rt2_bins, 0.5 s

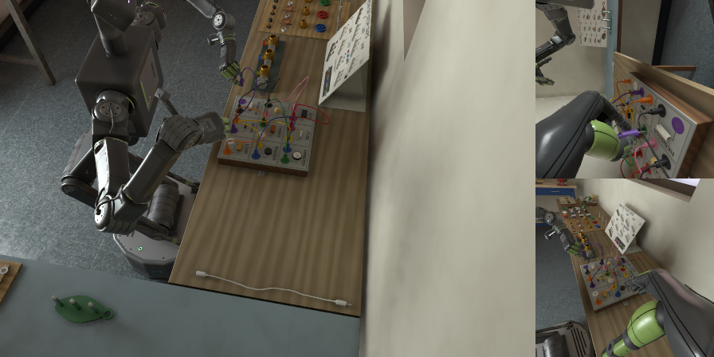R 322 -279 378, -31 38 -87, 77 64 1, 96, tips 15 -12 123, 21 106 124, 4 106 125, -13 107 122, -28 104 102. L 369 196 146, 64 -31 -71, 41 91 -3, 1, tips 17 -36 124, 17 -57 126, 7 -45 63, -10 -43 56, -22 -42 51. Base. Camera 530 -1047 1247, -2 59 -81, 100 7 2

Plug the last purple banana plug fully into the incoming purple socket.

0 128 128 128 128 128 128 0 128 128 128 128 128 128 128 128 128 128 128 128 128 128 128 128 127 87 128 127 130 254 127 135 131 126 122 130 127 128 128 128 128 128 129 128 129 128 128 128
